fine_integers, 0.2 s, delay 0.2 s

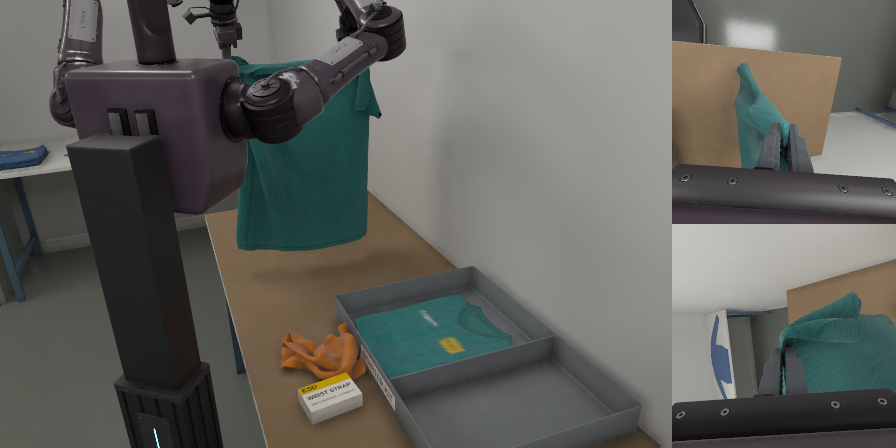R 732 -187 1453, 69 20 -70, -58 -43 -69, 3. L 519 115 1456, 26 19 -95, 76 56 33, 8. Base. Camera -848 -671 1645, 86 31 -40, 32 -95 -5
73243,-18651,145325,-21523,12214,-7304,335,51933,11489,145627,13393,26379,4403,754,0,0,0

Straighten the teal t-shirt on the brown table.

73558,-18537,146903,-21258,12219,-7462,300,52275,11727,147178,13233,26346,4636,823,-5,-2,0
